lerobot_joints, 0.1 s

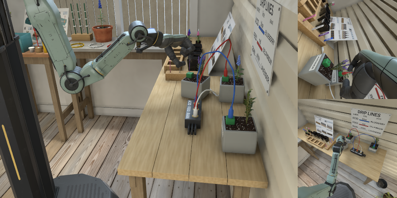R joints 3 6 124 12 -67 -49, 657 -2 992, 56 -30 -77, 73 62 29, 15, tips 22 32 129, 23 80 130, 8 53 89, -13 48 80. Torso joints 640. Base. Camera 383 -1158 1385, 7 90 -43, 99 -10 -5
{"j1.pos": 3.4, "j2.pos": 6.0, "j3.pos": 124.0, "j4.pos": 11.5, "j5.pos": -67.2, "j6.pos": -49.4, "grip.pos": 13, "thumb_x.pos": 22.0, "thumb_y.pos": 32.2, "thumb_z.pos": 129.1, "index_x.pos": 23.1, "index_y.pos": 80.1, "index_z.pos": 130.2, "middle_x.pos": 8.0, "middle_y.pos": 52.5, "middle_z.pos": 89.5, "ring_x.pos": -13.5, "ring_y.pos": 48.4, "ring_z.pos": 79.8, "t1.pos": 640.1, "forward.pos": 0.0, "left.pos": 0.0, "turn_left.pos": 0.0}

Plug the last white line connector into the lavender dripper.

{"j1.pos": -3.7, "j2.pos": 9.5, "j3.pos": 123.4, "j4.pos": 5.8, "j5.pos": -73.2, "j6.pos": -35.5, "grip.pos": 13, "thumb_x.pos": 22.0, "thumb_y.pos": 32.3, "thumb_z.pos": 129.1, "index_x.pos": 22.3, "index_y.pos": 80.0, "index_z.pos": 130.4, "middle_x.pos": 8.0, "middle_y.pos": 52.1, "middle_z.pos": 89.7, "ring_x.pos": -13.5, "ring_y.pos": 48.4, "ring_z.pos": 79.2, "t1.pos": 640.1, "forward.pos": 0.0, "left.pos": 0.0, "turn_left.pos": 0.0}
